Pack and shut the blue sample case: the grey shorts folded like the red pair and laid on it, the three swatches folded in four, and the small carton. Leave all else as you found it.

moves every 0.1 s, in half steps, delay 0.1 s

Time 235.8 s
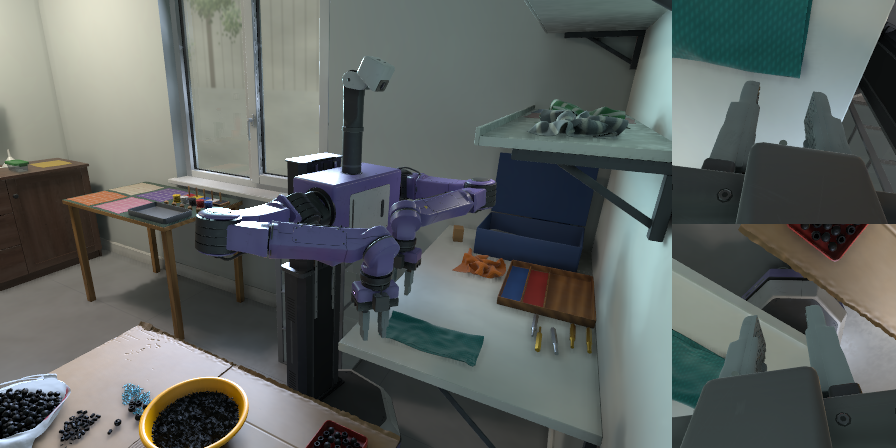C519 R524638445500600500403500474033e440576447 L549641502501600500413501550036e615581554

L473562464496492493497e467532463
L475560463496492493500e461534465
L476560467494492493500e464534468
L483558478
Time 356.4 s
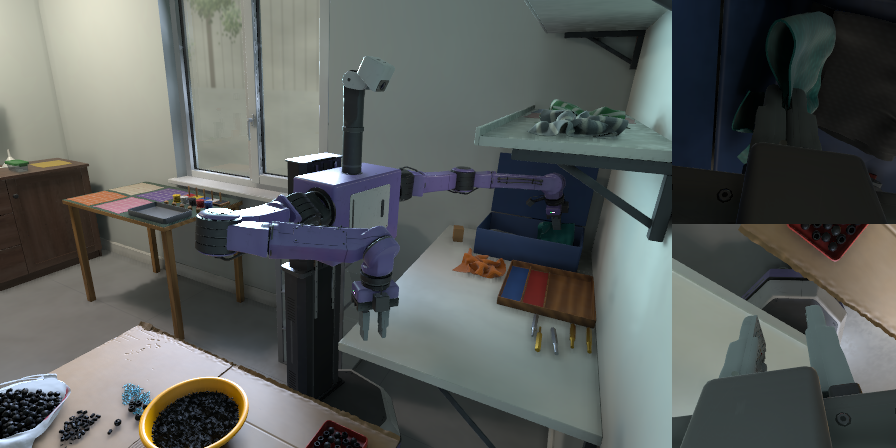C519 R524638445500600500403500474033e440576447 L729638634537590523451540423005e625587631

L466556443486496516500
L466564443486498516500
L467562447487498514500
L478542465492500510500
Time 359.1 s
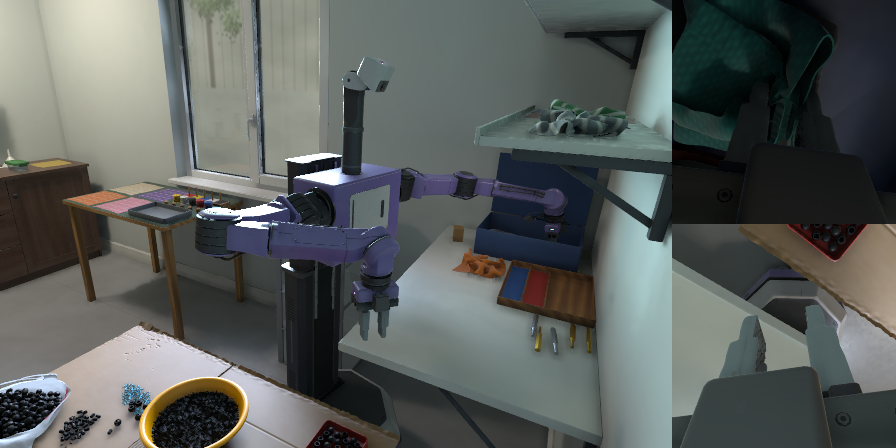C519 R524638445500600500403500474033e440576447 L719655616520598506447516417024e626592629

L481500468481500507503
L483482478487500506500
L488460487491500505505
L492442494
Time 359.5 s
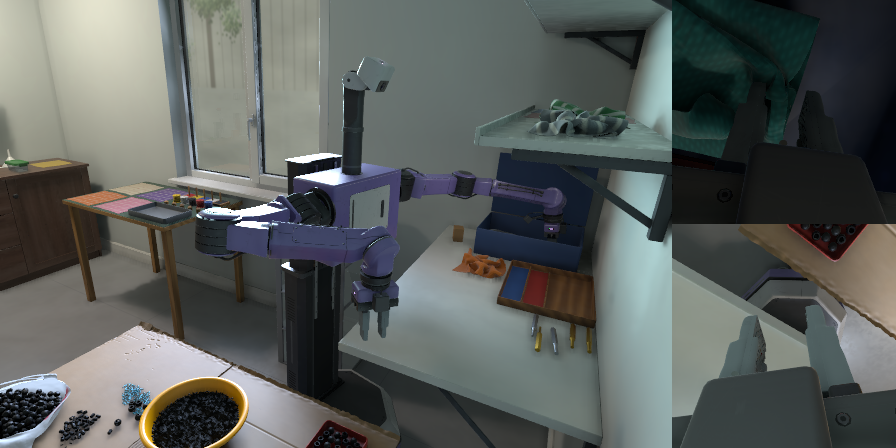C519 R524638445500600500403500474033e440576447 L716655611516599496447506415027e625591631

L492436502499500502510
L486434525504500505500
L477430552508500506510
L470428573511500509500
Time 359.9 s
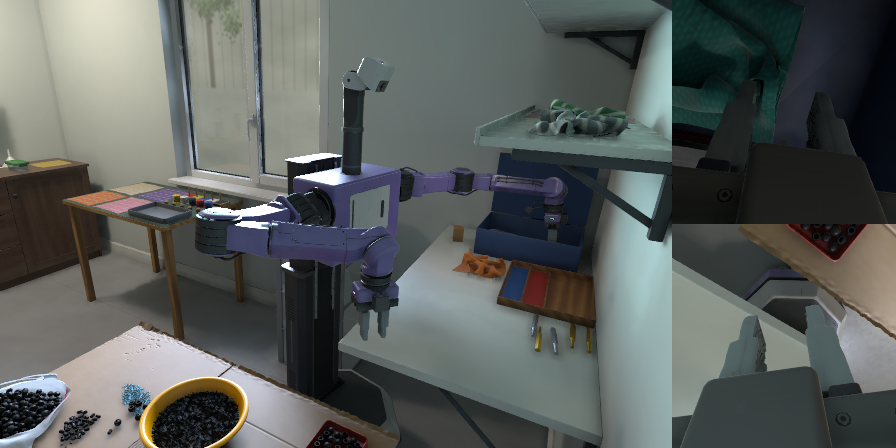C519 R524638445500600500403500474033e440576447 L714644612514599495447504415040e625588633

L470430573511500509500
L479452551
L490478525505500503500
L498496507
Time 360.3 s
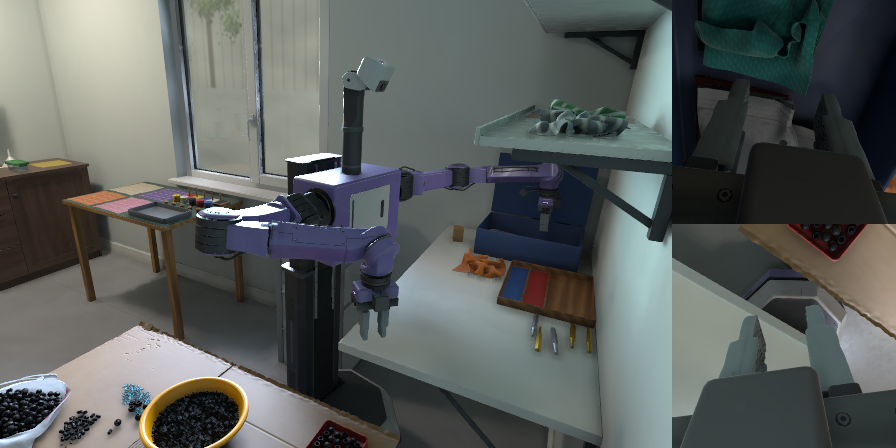C519 R524638446500600500403500474033e440576447 L709632623509600501447506416050e622585637

hold
hold
L502504501502514499500
L507508502504528499497
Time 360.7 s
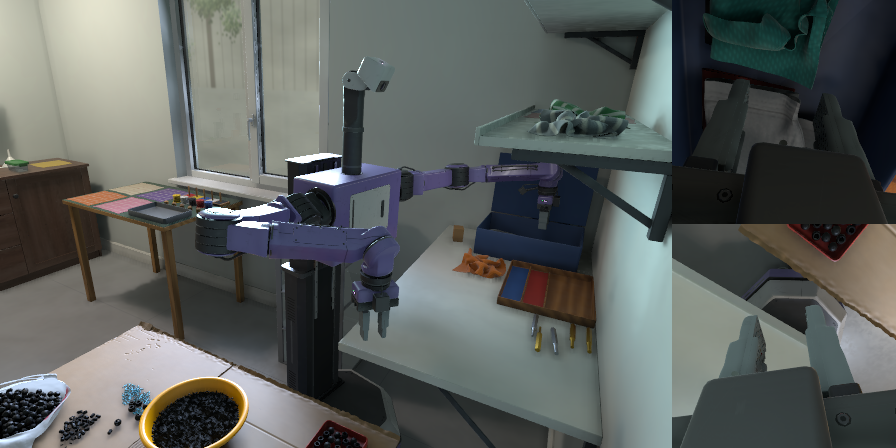C519 R524638445500600500403500474033e440576447 L709632624509600502447507416050e622585638

L509510502504538499500
L511510501504540499500
L509510504503540497500
L509510504505542496500
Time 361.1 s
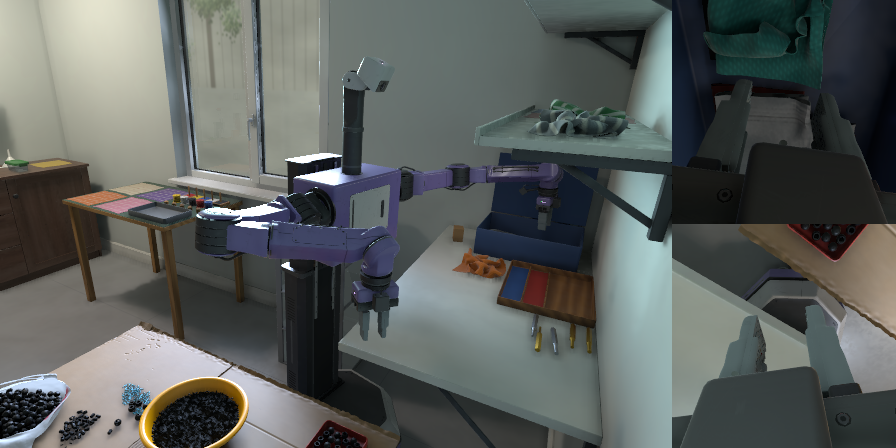C519 R524638445500600500403500474033e440576447 L710633625510599502434508426047e622585637

L507510504505542496500
L509510504506540498497
L509512504506540498500
L509512504505540496500
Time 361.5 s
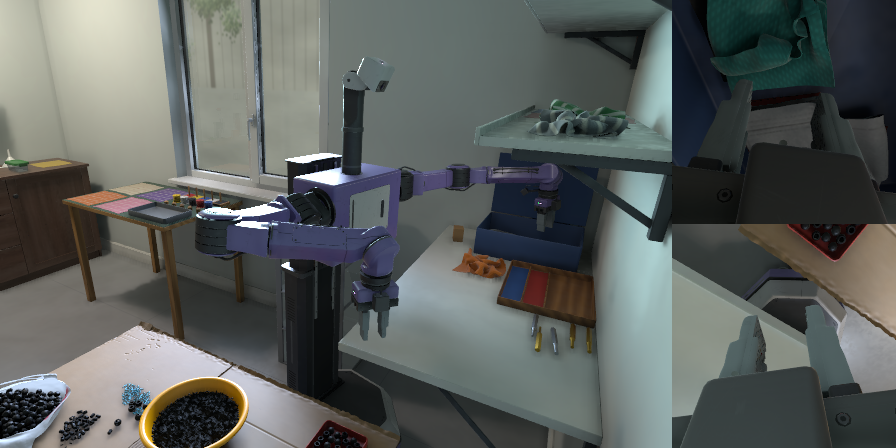C519 R524638445500600500403500474033e440576447 L712635625512599502415511448044e623586637

L509510502505542496500
L509510502503540497500
L509510502504540499500
L511510501504540499496
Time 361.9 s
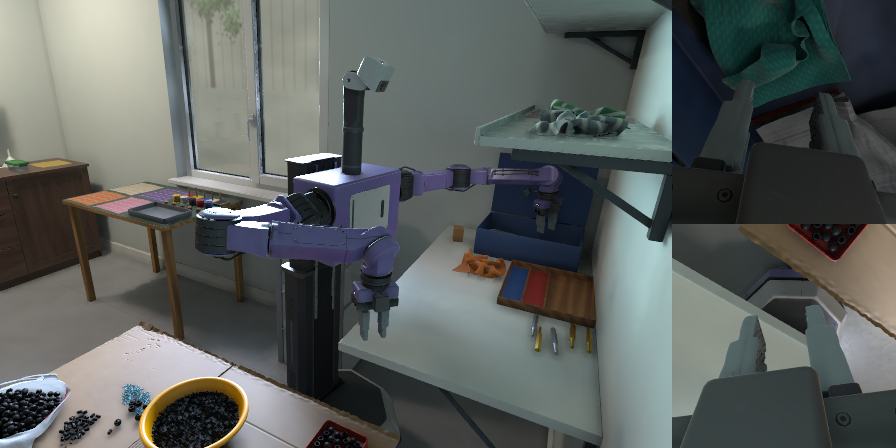C519 R524638445500600500403500474033e440576447 L714637626514599502405514471044e623586636

L509510504506542498500
L509510504505542496500
L509510504505540496500
L509510504503540497500
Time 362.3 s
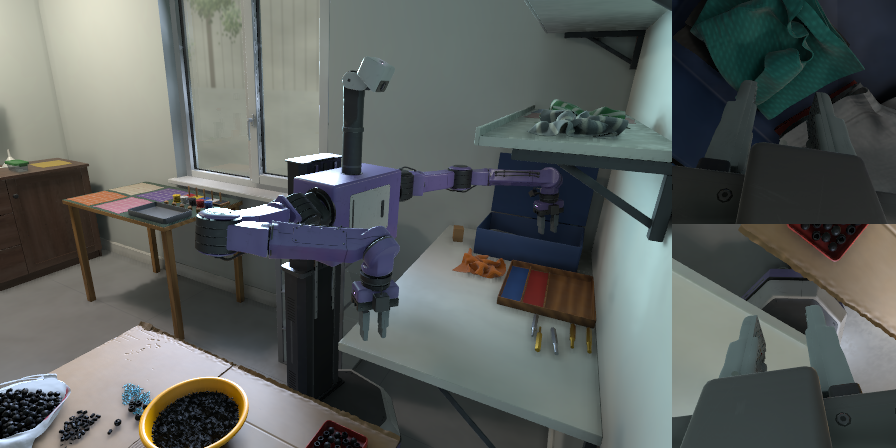C519 R524638445500600500403500474033e440576447 L715639626515599501401515496040e624587635

L509510502503540497500
L509510502506540498497
L509510502506540498500
L509510502506542498500
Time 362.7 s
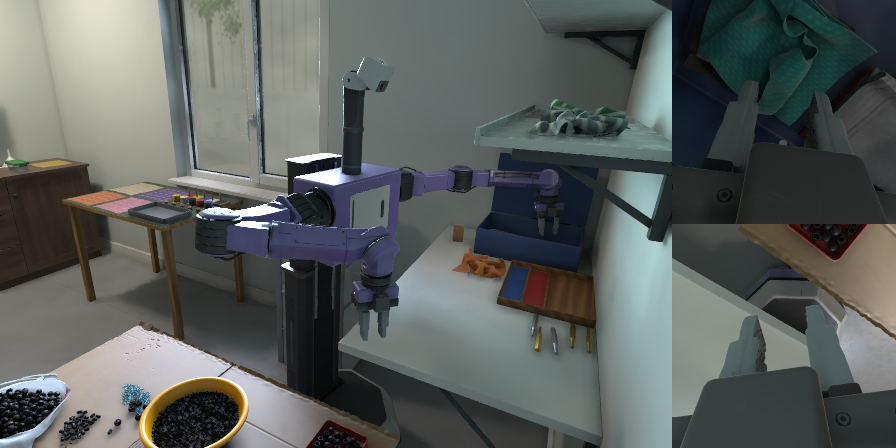C519 R524638445500600500403500474033e440576447 L717641627517599500404517521037e624587634

L509510504503542497500
L509510502503538497500
L505506503503526497500
hold
